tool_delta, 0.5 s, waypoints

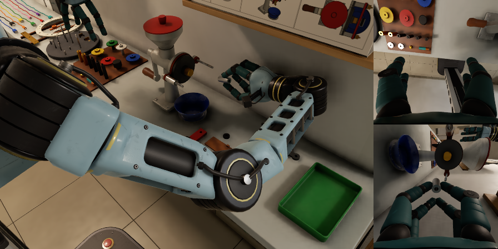R 82 458 652, -67 22 71, -15 -98 16, 11, tips 19 -13 131, 19 15 130, -19 6 130, -19 -6 130. L -334 373 831, 0 100 0, 76 0 -65, 112, tips 19 66 131, 19 -66 131, -19 -66 131, -19 66 131. Base. Camera 595, -6 69 72, 100 8 0

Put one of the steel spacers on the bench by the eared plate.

R527427470573500500489t500507497i500489496m500491495r500509495 L500500500500500500500 B500500500
